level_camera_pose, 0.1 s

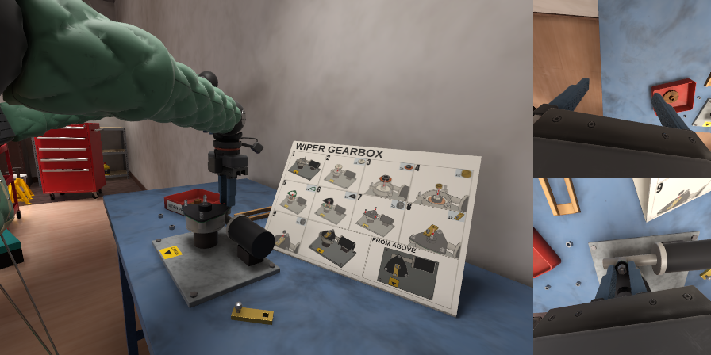R -95 206 642, 0 100 0, 68 0 -73, 22. L -259 59 1185, 0 100 0, 44 0 -90, 110. Camera 1183, 1 22 98, 100 -3 0
R476552410500600500568500427022 L435515546500600500544500410110

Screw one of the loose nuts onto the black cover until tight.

R476551410500600500568500427008
